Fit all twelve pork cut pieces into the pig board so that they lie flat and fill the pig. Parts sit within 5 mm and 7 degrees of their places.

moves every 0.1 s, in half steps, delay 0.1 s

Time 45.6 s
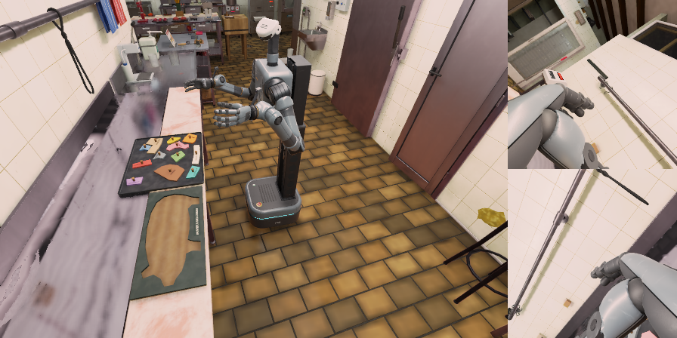C541 R410636601492488401400498508096t517487622i529606624m506607625r482607621e496691694 L465606465402483500497513599096t517513622i529394624m506393625r482393621e556690519

hold
B500500502
B500500507
B501500515
B502500523
L501500498 B502500530
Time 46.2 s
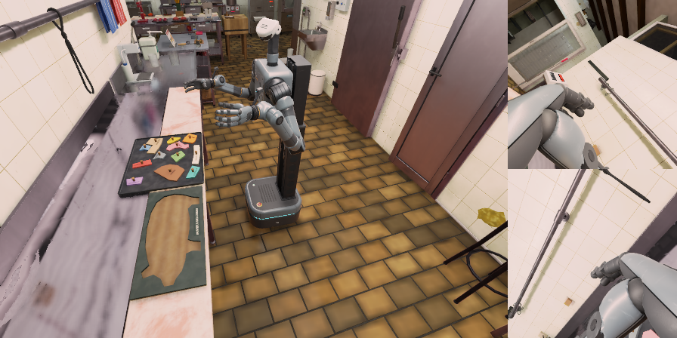C541 R410636598494488401400498507096t517487622i529606624m506607625r482607621e494691693 L467606464402483498496513599096t517513622i529394624m506393625r482393621e558690519

R499500497 B502500536
L503500499 B503500542
B504500548
R501500498 B504500554
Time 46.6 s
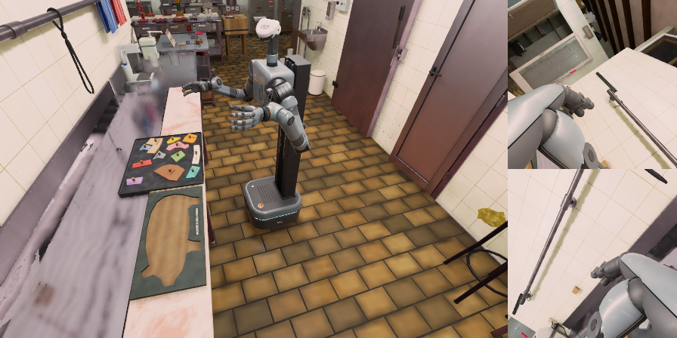C541 R410636585504488401400498496096t517487622i529606624m506607625r482607621e484691688 L481606457402483488485513598096t517513622i529394624m506393625r482393621e566689521

B504500560
L503500499 B504500565
B504500569
B505500573
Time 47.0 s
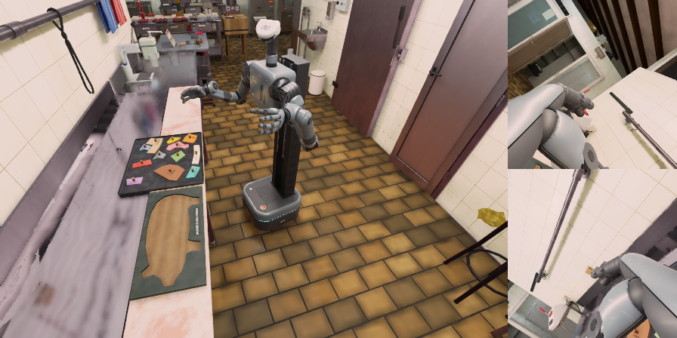C541 R414636562521488403402498479096t517487622i529606623m506607625r482607621e470691677 L506606449406483471469513594096t517513622i529394624m506393625r482393621e579689527

B506500577
B506500581
B505501584
R501500498 B505501585
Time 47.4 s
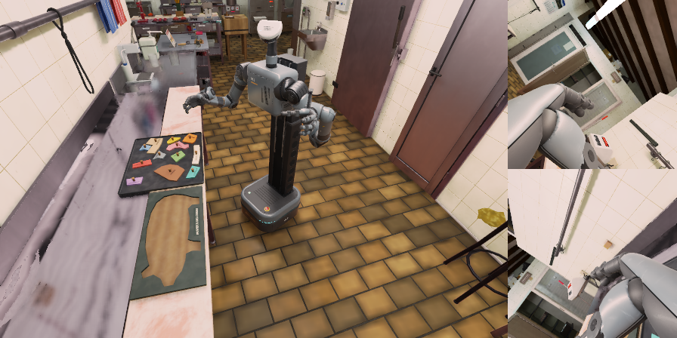C541 R425636535542488410409498458096t517487622i529606624m506607625r482607621e454691659 L540606446415483451449513585096t517513622i529394624m506393625r482393621e594689538

B506501586
L502500501 B506501587
B506501587
L500500500 B506501586
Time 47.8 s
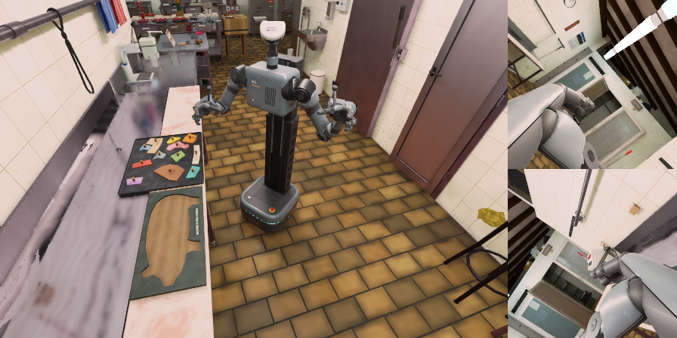C541 R445636509563488424423498436096t517487622i529606623m506607625r482607621e441691635 L579606451430483431429513569096t517513622i529394624m506393625r482393621e607689553

B506501585
B506501583
B505501581
B505501577
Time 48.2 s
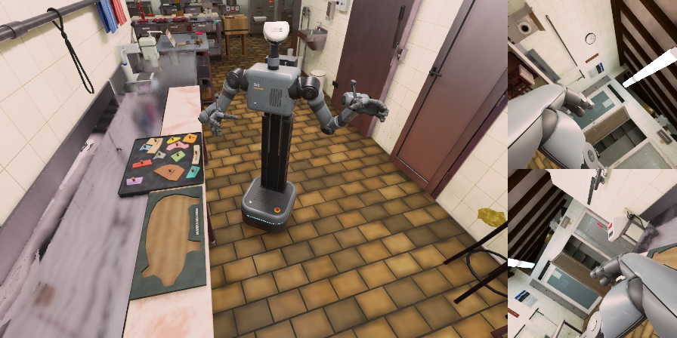C541 R471636488581488442441498419096t517487622i529606623m506607625r482607621e435691609 L615606465449483416414513549096t517513622i529394624m506393625r482393621e616689572

B505501574
B505501569
R499500502 L498500499 B504501564
B504501559
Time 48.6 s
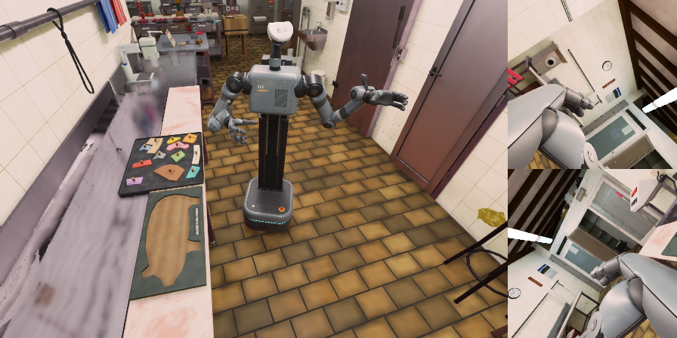C541 R497636475591488461461498408096t517487622i529606623m506607625r482607621e435691586 L642606485469483406405513529096t517513622i529394623m506393625r482393621e620689589

B503501554
B503501549
B503500542
R498500499 B502500536
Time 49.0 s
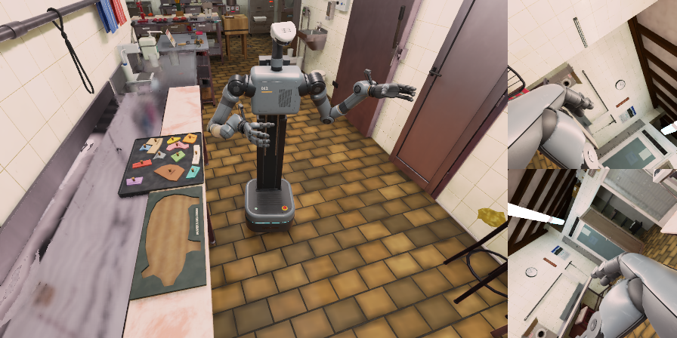C541 R518636470597488477476498403096t517487622i529606623m506607625r482607621e439691569 L659606504485483403402513513096t517513622i529394623m506393625r482393621e621689603

L499500497 B502500529
R497500501 B501500523
L498498499 B501500515
R497500501 B500500508
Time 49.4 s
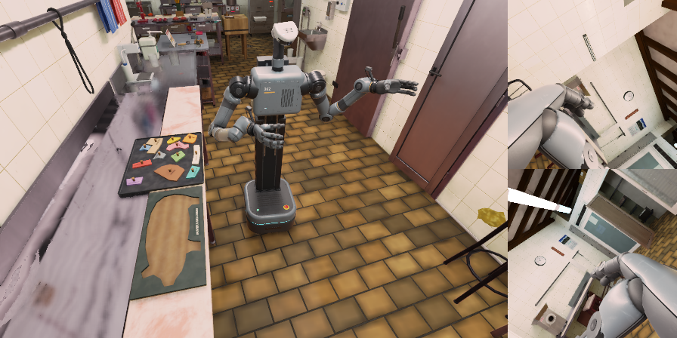C541 R529637468598488486485498401096t517487622i529606623m506607625r482607621e442691560 L668606515494483402401513504096t517513622i529394623m506393625r482393621e620689610

L498500499 B502500502
B507500500
L499500497 B516500499
B525500499
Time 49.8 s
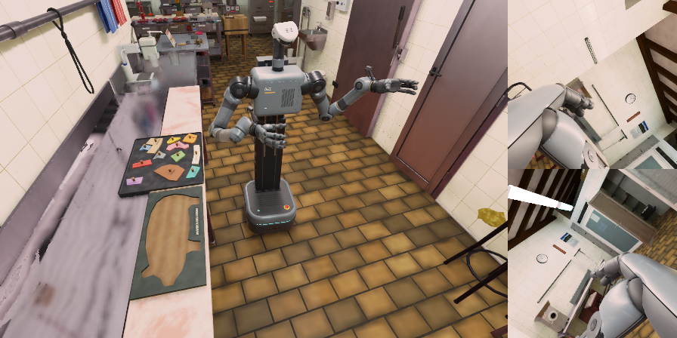C541 R531636468598488487487498401096t517487622i529606624m506607625r482607621e442691557 L669606516496482402401513502096t517513622i529394623m506393625r482393621e620689610

B533500498
B540500497
B547500497
B553500498
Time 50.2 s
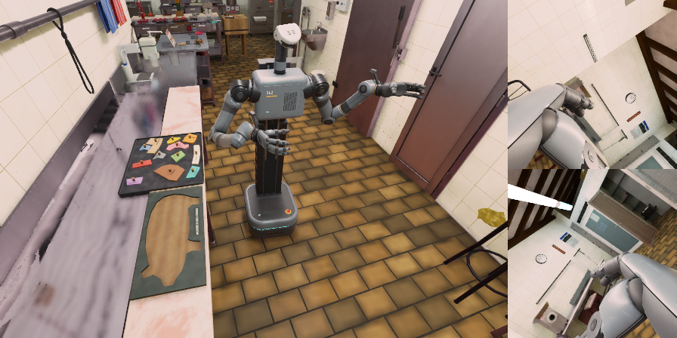C541 R533636454598488487487498401096t517487622i529606623m506607625r482607621e444691544 L671606503496483402401513502096t517513622i529394623m506393625r482393621e622689597

B559500498
B563500499
B567500499
B570500499
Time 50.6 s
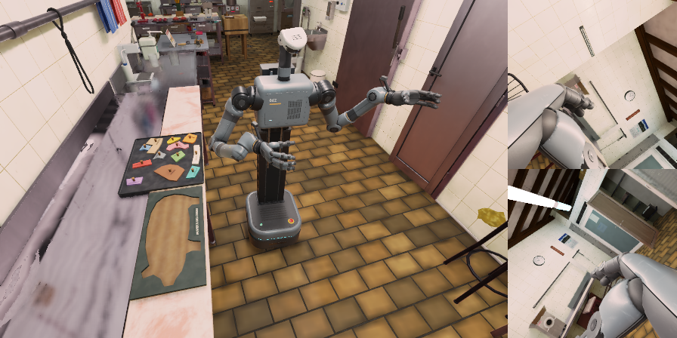C541 R536636430598488487487498401096t517487622i529606623m506607625r482607621e448691520 L674606478496483402401513502096t517513622i529394623m506393625r482393621e625689572

B572500499
B572500499
B571500500
B570500500
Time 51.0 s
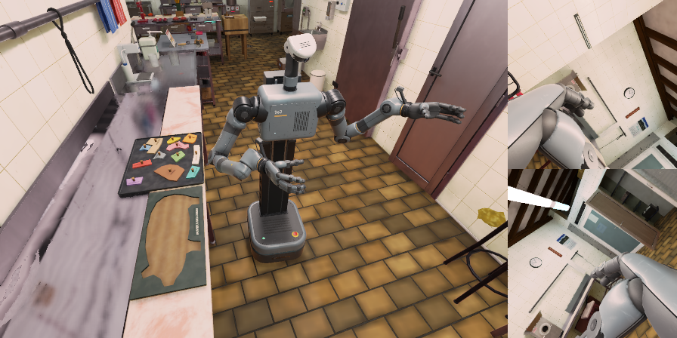C541 R541637399598488487487498401096t517487622i529606624m506607625r482607621e452691490 L678606447496483402401513502096t517513622i529394623m506393625r482393621e630689542

R499498502 B568500500
B564500500
B559500500
B554500500
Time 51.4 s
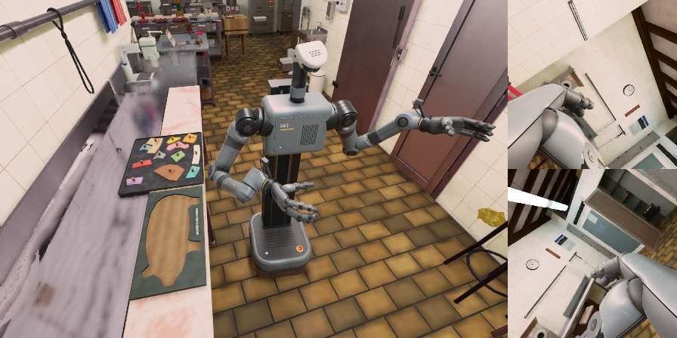C541 R545637370598488487487498401096t517487622i529606623m506607625r482607621e456691461 L683606418496483402401513502096t517513622i529394623m506393625r482393621e634689513

B549500500
B542500500
B534500500
B526500499
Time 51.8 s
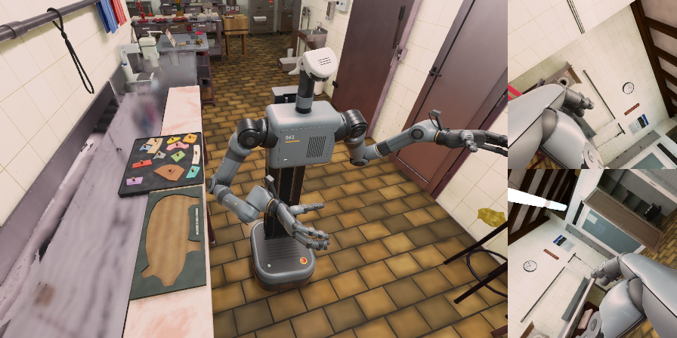C541 R548637349598488487487498401096t517487622i529606623m506607625r482607621e459691440 L686606397496483402401513502096t517513622i529394623m506393625r482393621e637689492

B518500499
B510500500
B503500499
B501500493
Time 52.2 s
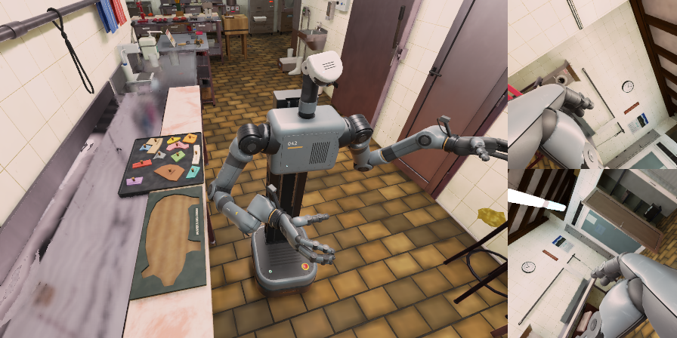C541 R549637341598488487486498401096t517487622i529606623m506607625r482607621e460691432 L687606388495483402401513503096t517513622i529394623m506393625r482393621e638690483

B501500484
B502500473
R497502496 L497500494 B503500463
B504500454
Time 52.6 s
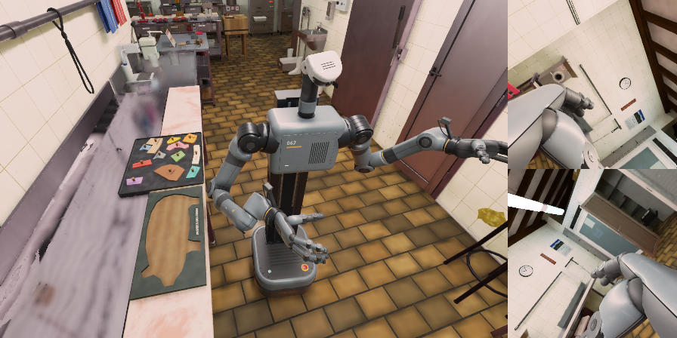C541 R543636341598488483482498402096t517487622i529606624m506607625r482607621e459691435 L683606383491483402401513507096t517513622i529394623m506393625r482393621e639689479

B504500446
R497500501 B505499440
B506499433
L498500499 B506499428
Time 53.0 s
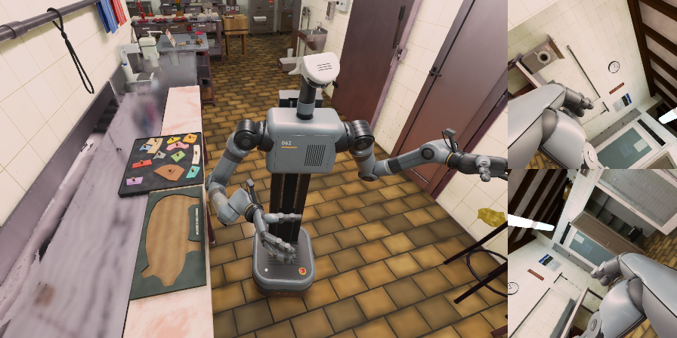C541 R523636341594488468467498405096t517487622i529606624m506607625r482607621e454691448 L668606361476483404403513522096t517513622i529394623m506393625r482393621e639690463

L497500496 B506499423
B507499420
B507499417
B507499416
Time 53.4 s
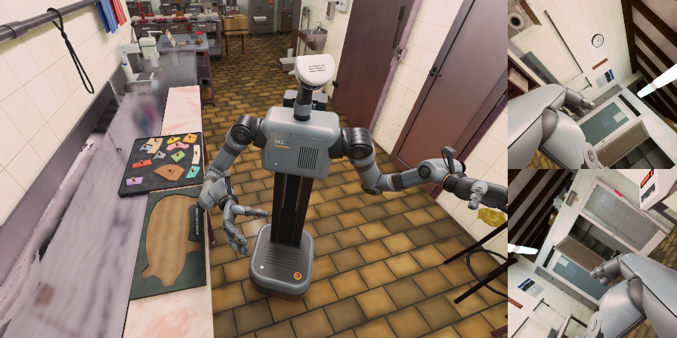C541 R496637347584488448447498415096t517487622i529606623m506607625r482607621e452691466 L641606334456483412411513543096t517513622i529394623m506393625r482393621e636690440

R499500502 B507499416
B507499418
B506499420
B506499424
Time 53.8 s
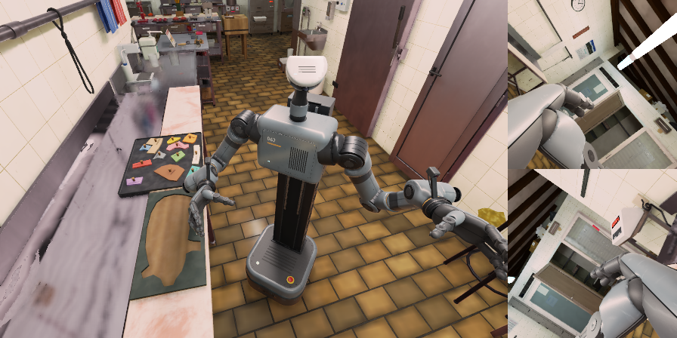C541 R467637361569488429428498431096t517487622i529606624m506607625r482607621e454690487 L605606313435483426424513563096t517513622i529394623m506393625r482393621e626690417

B506499428
B505499434
B505499440
L502500501 B504499447
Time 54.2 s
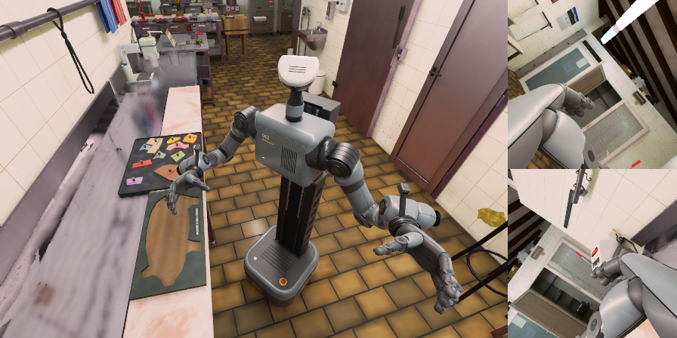C541 R446637379552488415415498448096t517487622i529606623m506607625r482607621e460690505 L569606302421483441439513578096t517513622i529394623m506393625r482393621e613690399

R501498498 B504499455
B503499464
L504500500 B502499473
R503500499 B501499482
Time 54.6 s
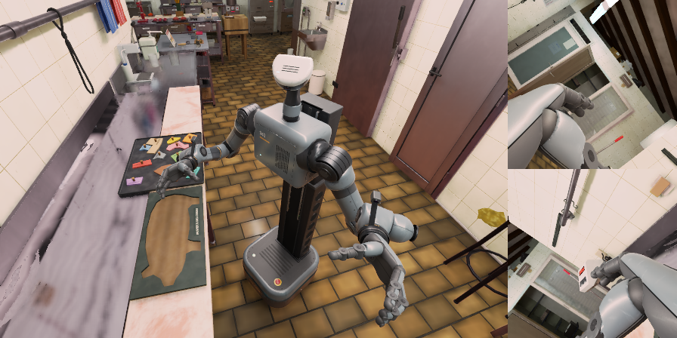C541 R434636392540488409408498460096t517487622i529606623m506607625r482607621e466691515 L546606299413483453451513586096t517513622i529394623m506393625r482393621e602690389

L504500500 B500499491
R503500499
hold
hold
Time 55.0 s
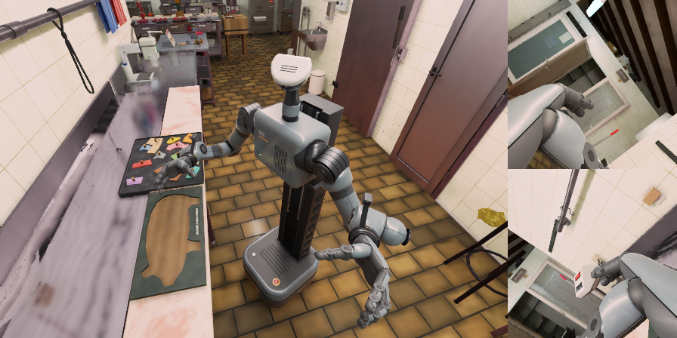C541 R432636396536488408407498463096t517487622i529606623m506607625r482607621e468691517 L541606299412483456454513588096t517513622i529394623m506393625r482393621e600690387

L500500500
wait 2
B500500500
hold
Rr501487501
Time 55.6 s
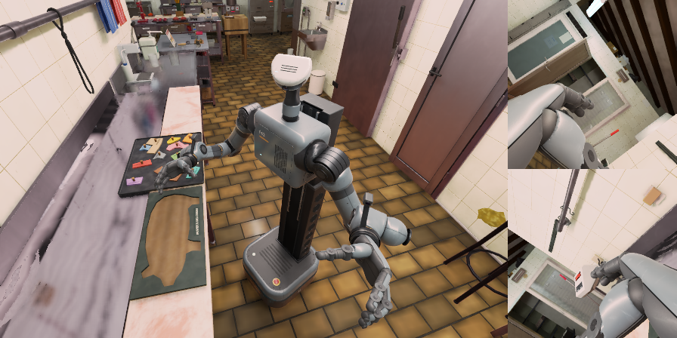C541 R432636396537488408407498463096t517487622i529606623m506607625r482607621e468691517 L541606299412483456454513588096t517513622i529394623m506393625r482393621e600689387

Rr503461495
Rr505440469
Rr503450452
Rr501476454
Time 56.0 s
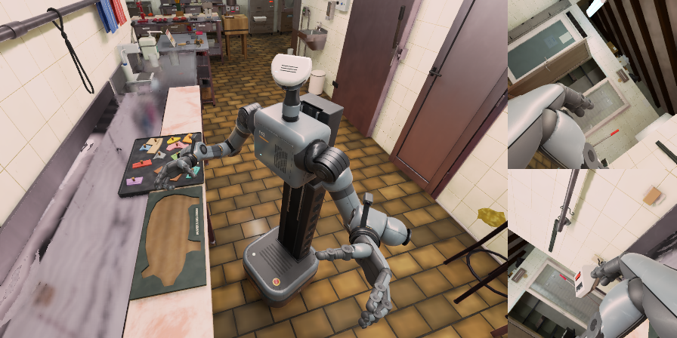C541 R432636396537488408407498463096t517487622i529606623m506607625r487552603e468691517 L541606299412483456454513588096t517513622i529394623m506393625r482393621e600689387

hold
Rr500500491
hold
R499498502498500499500
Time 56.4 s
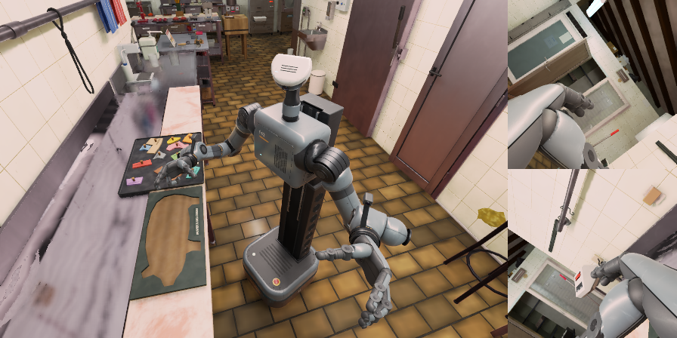C541 R432636396537488408407498463096t517487622i529606623m506607625r487540567e468691517 L541606299412483456454513588096t517513622i529394623m506393625r482393621e600689387

R494492506495500493500
R485484515490500485500e499496506
R473472524481502476500e495492513
R462462536473502467500e497492517
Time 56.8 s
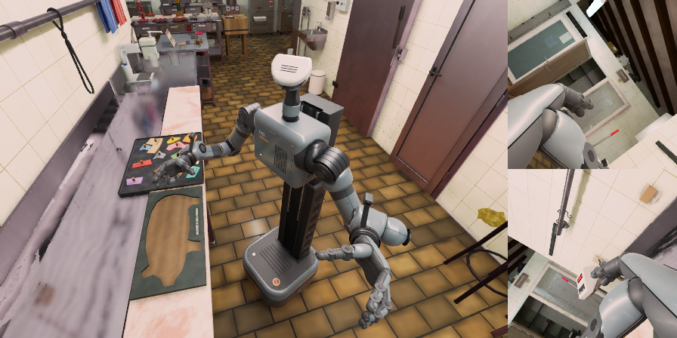C541 R430634398535480408407503464096t517487622i529606623m506607625r487540567e468691518 L541606298412483456454513588096t517513622i529394623m506393625r482393621e600689387

R449452547466502458500e499492518
R434446561459502450500e500490521
R420444577453502441500e500488525
R404446593443504434500e501486528
